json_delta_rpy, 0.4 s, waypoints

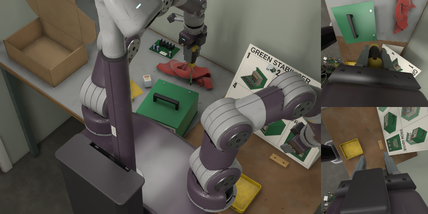R 428 -250 1099, 27 42 -87, 96 -19 21, 54. L 521 214 1129, 0 0 -100, 100 -9 0, 33. Base. Camera -528 -502 2313, 50 41 -76, 63 -77 0

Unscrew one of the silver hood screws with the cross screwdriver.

{"right": {"position": {"x": -0.2, "y": 0.0, "z": 0.1}}, "left": {"position": {"x": -5.0, "y": -4.4, "z": -12.9}, "rotation": {"roll": 0.3, "pitch": -0.2, "yaw": -53.3}, "grip": 0.00}, "base": {"forward": 0.0, "left": -0.1, "turn_left": 0.0}}
